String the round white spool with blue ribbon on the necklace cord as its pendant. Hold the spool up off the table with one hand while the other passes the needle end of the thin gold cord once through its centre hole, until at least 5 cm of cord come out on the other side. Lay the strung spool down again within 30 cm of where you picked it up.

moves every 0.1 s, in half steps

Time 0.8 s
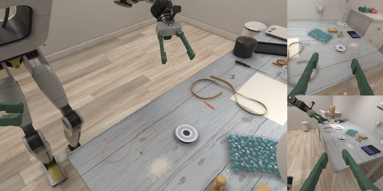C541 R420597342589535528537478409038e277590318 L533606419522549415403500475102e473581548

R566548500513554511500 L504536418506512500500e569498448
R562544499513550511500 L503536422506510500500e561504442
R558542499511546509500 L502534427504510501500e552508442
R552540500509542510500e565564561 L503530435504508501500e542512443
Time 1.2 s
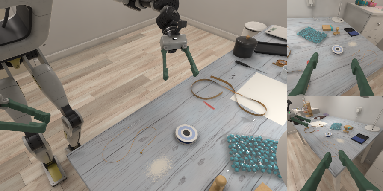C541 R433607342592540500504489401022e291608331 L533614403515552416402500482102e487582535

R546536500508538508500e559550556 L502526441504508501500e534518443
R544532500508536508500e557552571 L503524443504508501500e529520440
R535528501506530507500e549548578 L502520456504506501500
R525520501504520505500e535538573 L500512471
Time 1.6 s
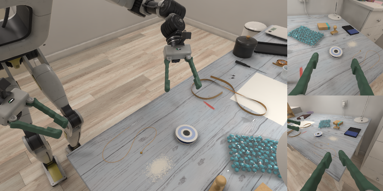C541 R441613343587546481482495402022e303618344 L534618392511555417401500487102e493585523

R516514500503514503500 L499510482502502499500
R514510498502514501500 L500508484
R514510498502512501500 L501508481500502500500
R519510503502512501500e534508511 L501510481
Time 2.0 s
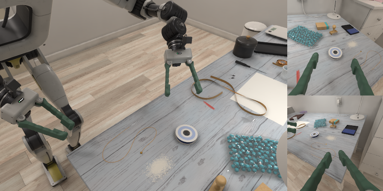C541 R445616343584548475473497404022e309623356 L534620388509555417401500489102e494587519

R524508504502512501500e541486445 L501508481502502499500
R516514498503512503500e543464401 L501510481
R513514496503512503500e556452393 L503508481500502500500
R512514499503514503500e568448402 L500508484501502502500
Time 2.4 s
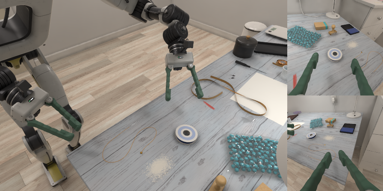C541 R449618344581550469465499406022e318617339 L534622384508556417400500490102e495589515

R515518496504516505500e584442414 L501512481502502501500
R524524496504518505500e602442432 L503516472502502499500
R532528497505518505500e611446457 L503518466502502499500
R533528499506518507500e609454480 L503518466502502499500
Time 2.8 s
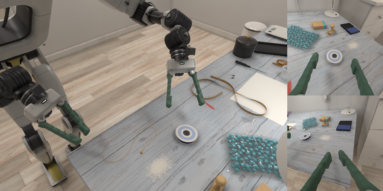C541 R454624343575553461454500411022e338605325 L535626378507557418400500492102e496591508

R535526501506520507500e605460498 L501518466502502499500
R546534502506522507500e604464515 L501520465500504500500
R554540502506524507500e591474529 L502520464
R546536502506520507500e562486529 L501514475502502499500
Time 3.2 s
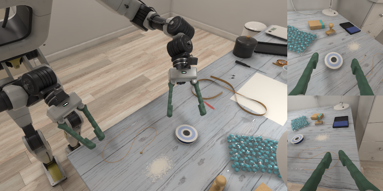C541 R464631344566557452440502420022e359599327 L535630370505558418400500494102e497593500

R532522504504512505500e534494519 L501504489502500499500
R513510503502506501500 L499500498
R502502501
hold
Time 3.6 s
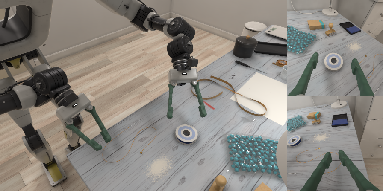C541 R467633344563559450436502423022e364598330 L535630370505558419400500494102e498593498

hold
R502510499 L501510496
R504520499e486516510 L501518489
R506534498e482518511 L502532483
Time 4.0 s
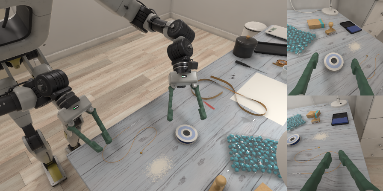C541 R468636344563559449436502423022e362600331 L535633368505558419400500494102e497594497

R508542498500502500500e481522514 L502540477
R506542500e481520514 L501542475
R504534501e484516511 L502538479500500500500
R499522504e490510507 L502530485
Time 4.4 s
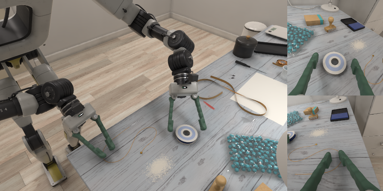C541 R469645344562559449435502424022e359604334 L536642363504558419400500495102e496597491

R495512512 L499522490500500500460
R492504523 L500514494500500500460
R488504539 L501508498500498500460
R483504550e550462492 L502504499500498500460
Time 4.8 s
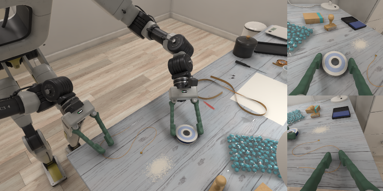C541 R467645350563559449436502423022e362602334 L536644362505558419400500494076e495598490

R481504557e567442486 L500502500500500500460
R481504557e574432490 L500500500500500500490
R480504555e568438498 L500500500500500500490
R480504549e552452506 L501500502500500500490
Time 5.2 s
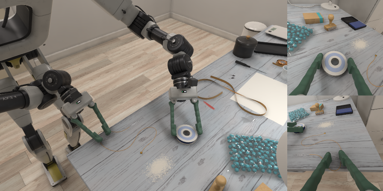C541 R464645360563558449436502423023e377588332 L536644362505558419400500494075e495598490

R483502542e536468509
R486496531506504500500e525476508
R489490520510510493533e522476504
R488482516520520482500e530462504
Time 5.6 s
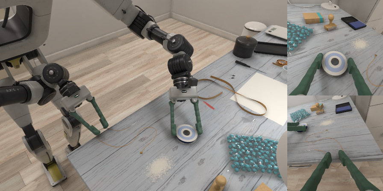C541 R460643367563558449432509427022e385580334 L536644362505558419400500494075e495598490

R483478515530530473500e535456505
R481486516537536467500e532462510
R484494511536538465500
R486500508538540465500
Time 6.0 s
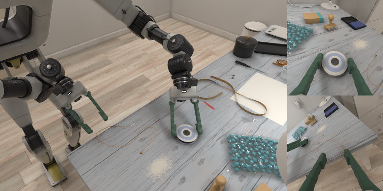C541 R457641370564556447423544453055e392571336 L536644362505558419400500494075e495598490

R485504506538540465500
R483508507539542462500e522486527
R485510504539542462500e508498514
R487512504541542462500e497510503
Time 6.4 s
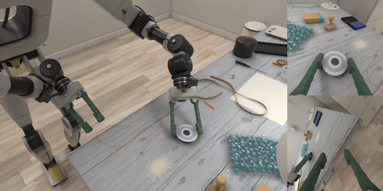C541 R453643371563554444432573494055e397568341 L536644362505558419400500494075e495598490

R490516501541542460500e489520497
R497522497539542460500e482528495
R500522494535536468500e479530493
R502518493525526477500e483524492
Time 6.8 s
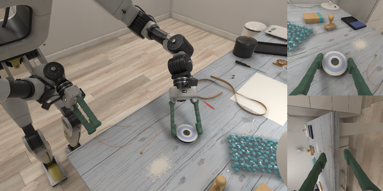C541 R453647370560553440457585532055e394573341 L536644362505558419400500494075e495598490

R501512498515514486500e488516493
Re495506495
R500500500502500499500
hold
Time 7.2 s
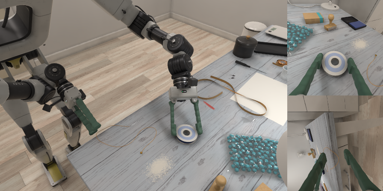C541 R453648370560553440462585537055e392575340 L536644362505558419400500494075e495598490

hold
R499500498494500493487
R498500494486500485500e524480527
R500500494481500483500e519486522
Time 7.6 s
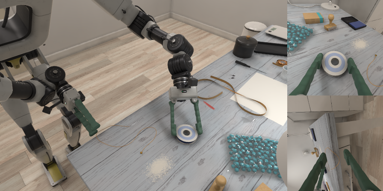C541 R453648369564544437469590531049e395572343 L536644362505558419400500494075e495598490

R500500492480500481500e509498516
R498500492480500481500e501508512
R499498490480500481500e499514511
R505498486483500482500e496518509
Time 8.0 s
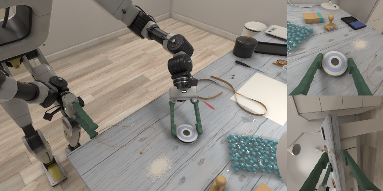C541 R453648367569523432483597516042e396573347 L536644362505558419400500494075e495598490

R510500485488500487500e495514504
R510500485495502495460e493508496
R507500488500502500460e493502491
R503500495500500500460e496500493
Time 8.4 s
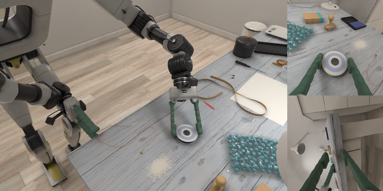C541 R455648364570518430488598512034e395575347 L536644362505558419400500494075e495598490

R502500499500500500461e499500498
hold
R500500500
hold
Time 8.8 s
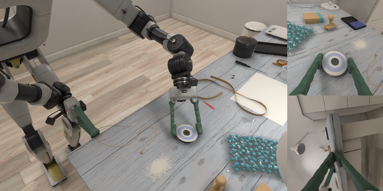C541 R455648364569518430488598512000e395575347 L536644362505558419400500494075e495598490

hold
hold
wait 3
R502490499
R505476496
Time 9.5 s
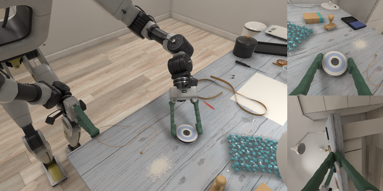C541 R455646364570518430487598512000e395575346 L536644362505558419400500494075e495598490

R513456488503498503500e493476458 L500494500
R523442477506496507500e482468434 L500482500
R535434463510494512500e469464417 L499462498
R548430456513492515500e459462412 L495444497
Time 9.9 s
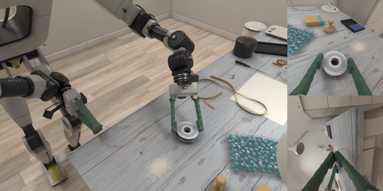C541 R461634359570527434480596518000e392569334 L536639362505558419400500494075e496597490

R555428450514490515500e449466413 L484442496501504502500
R556428449514488515500 L473448491501506502500
R551430453514488515500 L463464487500508500500
R545434459512490513500 L453478486500510500500
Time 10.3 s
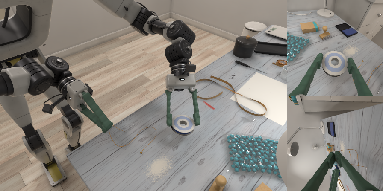C541 R472620349570540442469591525000e378567317 L531629360502558419400500497075e498594490

R532432464509492510500 L446484484500512500500
R519428470506494507500 L443484483500512500500
R504424476 L441484483500514500500
R491422482e476528503 L439484484500514500500
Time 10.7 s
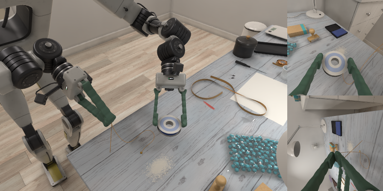C541 R476602341570548447462588529000e366580315 L517625356494558419400500508075e498595488

R486418487e483524507 L437486484501512502500
R488416493499500498500e494526516 L437488482501512502500
R493410498e512522528 L432488479500512500500
R498406501e527516536 L423492478500512500500
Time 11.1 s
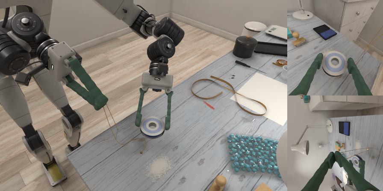C541 R473583339570548447462588529000e364588320 L502623352487559420401500516075e498596484

R501408504e537506535 L414494474498512501500
R501414504e542496530 L408496474498512501500
R501434502e533492522 L404500475500512500500
R500458500e522490511 L410500475500510500500
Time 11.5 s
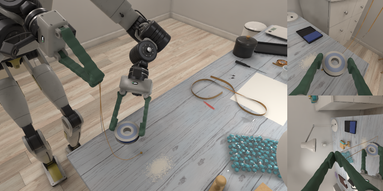C541 R473566339570548447462588529000e372589328 L482622347480558421403500525075e494600478

R500480500e511492501 L428500479500508500500
Re503494497 L450500485501506502500
L475500492
L491500498
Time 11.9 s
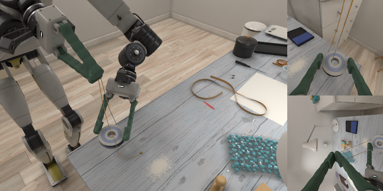C541 R473565339570547447462588528000e373588328 L473622344477558422404499528075e491602474

L498500501
R501500502
hold
hold
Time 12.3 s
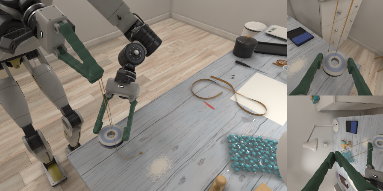C541 R473565339570547447462588528000e373588328 L473622344477558422404499528075e491602474

hold
hold
hold
hold
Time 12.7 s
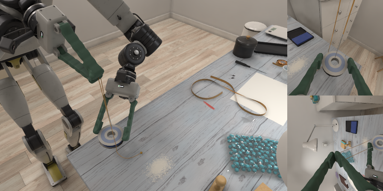C541 R473565339570547447462588528000e373588328 L473622344477558422404499528075e491602474

hold
hold
hold
hold
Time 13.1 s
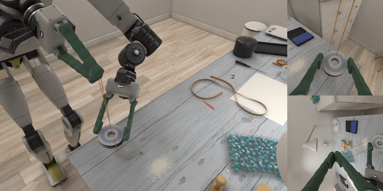C541 R473565339570547447462588528000e373588328 L473622344477558422404499528075e491602474

hold
hold
hold
hold
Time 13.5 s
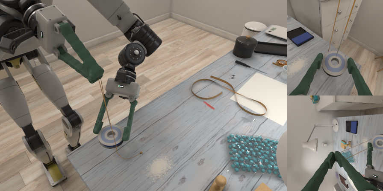C541 R473565339570547447462588528000e373588328 L473622344477558422404499528075e491602474

hold
hold
hold
hold
